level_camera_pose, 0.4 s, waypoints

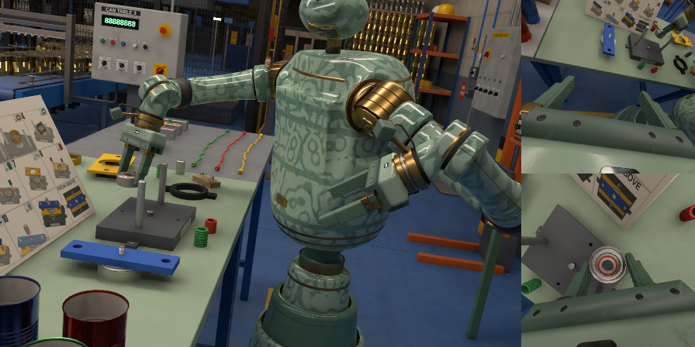R -265 371 1241, -20 95 -23, -75 0 67, 58. L 152 255 837, -76 59 26, 23 -14 96, 110. Base. Camera 470, 3 25 97, 99 -13 0
R434593560480595477425500567058 L538564459424559526523486596110 B500500500

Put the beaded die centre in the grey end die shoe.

R448596546481595475420500560048
